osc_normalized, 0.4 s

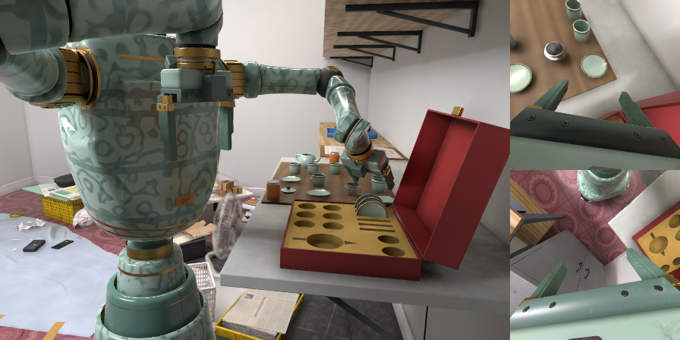R 383 -156 260, 0 0 -100, 0 100 0, 110. L 452 431 95, 5 67 -74, 100 -8 -1, 94. Base. Camera 823 -562 362, -61 76 -23, 78 63 1

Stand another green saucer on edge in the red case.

[0.000, 0.000, 0.000, 0.000, 0.000, 0.000, -1.00, -0.009, 0.435, -0.189, 0.040, -0.044, -0.570, -0.71, 0.000, 0.000, 0.000]
